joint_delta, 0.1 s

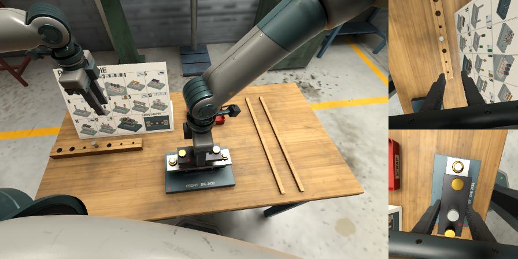R joints 113 -3 -124 123 -88 49 11, 383 52 159, 0 0 -100, -95 -30 0, 58. L joints 111 74 -113 127 92 -84 -20, 451 400 237, 0 0 -100, 95 31 0, 38. Torso joints 856. Base. Head 12 56. Camera 125 17 689, 54 11 -83, 20 -98 0

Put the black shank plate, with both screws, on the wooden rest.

R505502505502507502497490 L499500500500499501500500 B500500500
